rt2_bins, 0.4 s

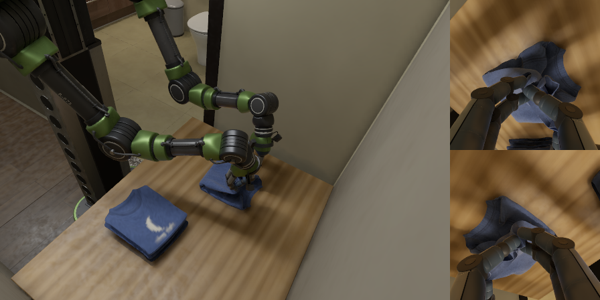R 613 11 114, -20 0 -98, -68 -72 14, 0, tips 0 -15 144, 12 -1 144, -12 -1 146. L 607 134 116, -20 0 -98, 79 -59 -16, 0, tips 0 6 145, 12 -5 147, -12 2 146. Base. Camera 820 -537 903, -29 62 -73, 85 51 9

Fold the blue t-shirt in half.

0 129 128 127 128 129 127 255 128 128 128 128 128 128 128 128 128 129 129 127 128 129 128 255 128 128 128 128 128 128 128 128 128 128 128 128
